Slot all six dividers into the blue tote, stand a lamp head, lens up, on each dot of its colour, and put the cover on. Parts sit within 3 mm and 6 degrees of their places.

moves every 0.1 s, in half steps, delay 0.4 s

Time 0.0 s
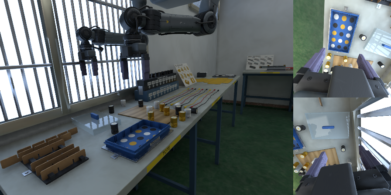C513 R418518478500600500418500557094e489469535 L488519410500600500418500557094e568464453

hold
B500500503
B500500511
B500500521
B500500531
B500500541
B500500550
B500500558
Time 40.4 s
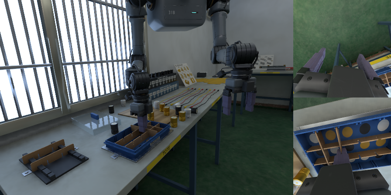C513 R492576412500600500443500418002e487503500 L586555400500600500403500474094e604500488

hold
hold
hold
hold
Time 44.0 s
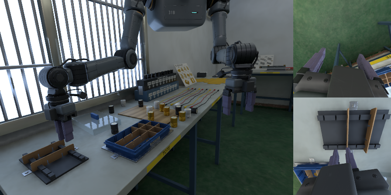C513 R424565379501600500412501547022e473498454 L586555400500600500403500474094e604500488

hold
R500502500
R497514496
R491528493500502500500
R487544490
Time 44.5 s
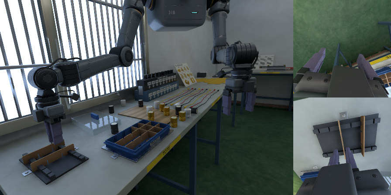C513 R419565376500600500417500556022e469495450 L586555400500600500403500474094e604500488

R489554490500502500478
R495542495
R498522498
R500510500
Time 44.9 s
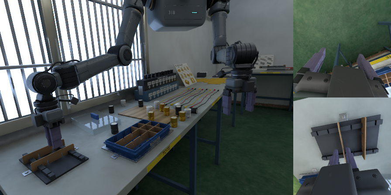C513 R417569375500600500418500557022e468494448 L586555400500600500403500474094e604500488

hold
hold
hold
hold
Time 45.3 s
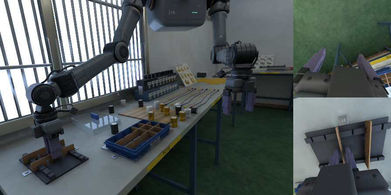C513 R416577374500600500418500557014e465491444 L586555400500600500403500474094e604500488

hold
R500486500
R500466500
R506442503500496500500
R515426506500490500500
R542442518502474500500
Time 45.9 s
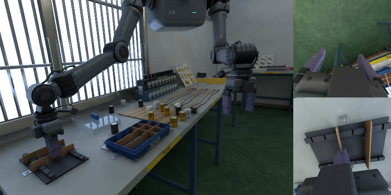C513 R416577374500600500418500557002e465491444 L586555400500600500403500474094e604500488

R569470527502456500500
R584490533500446500500
R586498534500444498500
R585500532502446498500
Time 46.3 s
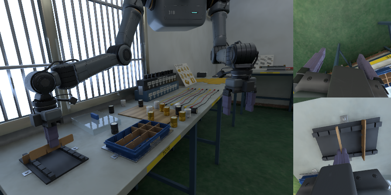C513 R418565375500600499416500554002e468494449 L586555400500600500403500474094e604500488

R583502531500446500500
R582502533500446500500
R584502533500446498500
R583500531500446498500
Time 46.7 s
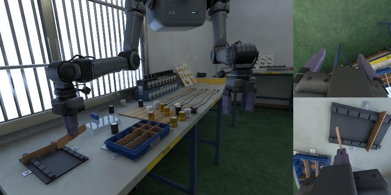C513 R434561382500600499402500519002e478501461 L586555400500600500403500474094e604500488

R583500531500446500500
R582500533500446500500
R582502533502446500500
R583504531502448500500
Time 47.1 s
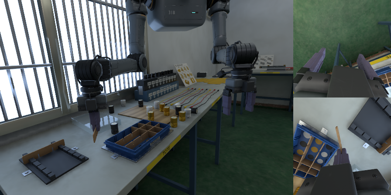C513 R453561389500600500403500478002e487504473 L586555400500600500403500474094e604500488

R577510528500450498500
R558526522500462498500
R537540513500476500500
R515534506500488500500
